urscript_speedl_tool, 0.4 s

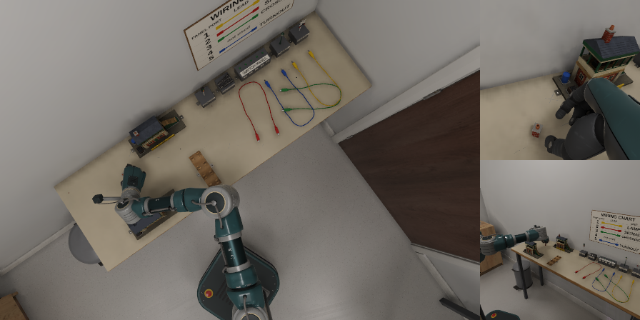R -433 1218 69, -39 92 9, 18 -2 98, 15, tips 15 26 125, 15 68 125, 6 43 74, -10 40 66, -21 39 60. Base. Camera 1277, 0 99 10, 100 0 0

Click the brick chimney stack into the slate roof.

speedl(in_tool([0.006, -0.003, 0.027, 0.00, 0.00, 0.00]), a=5)
rq_move(214)
set_thumb([0.000, 0.000, 0.000])
set_index([0.000, 0.000, 0.000])
set_middle([0.000, 0.000, 0.000])
set_ring([0.000, 0.000, 0.000])
set_little([0.000, 0.000, 0.000])
set_base([0.000, 0.000, 0.000])
